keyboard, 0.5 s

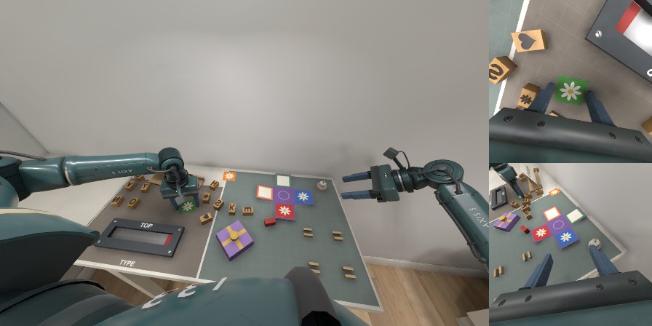R 337 410 358, -70 62 36, 45 0 89, 70. L -209 501 353, -1 100 1, -99 -1 -16, 61. Base. Camera 1334, 0 65 76, 100 0 0

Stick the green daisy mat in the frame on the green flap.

L> a10 f1 s2 k1 j2
